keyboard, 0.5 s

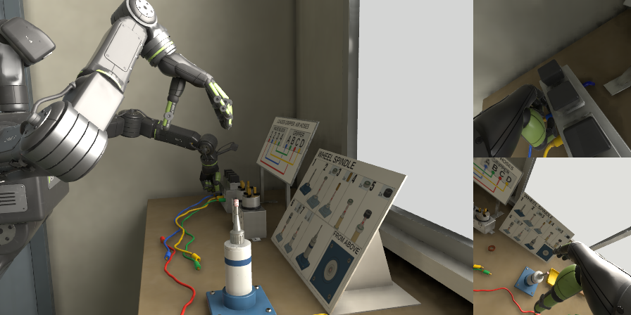R -82 49 786, 0 100 0, 98 0 20, 96, tips 15 -12 123, 21 106 124, 4 106 125, -13 107 122, -28 104 102. L -80 380 1501, 20 95 -22, 20 -26 -94, 2, tips 12 -34 107, 18 -56 110, 7 -45 63, -10 -43 56, -22 -41 51. Base. Camera 418, 0 15 99, 100 3 0

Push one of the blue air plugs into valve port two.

R> d3 f1 w1 L> a11 f3 s1 x2 B 0 0 -0.1
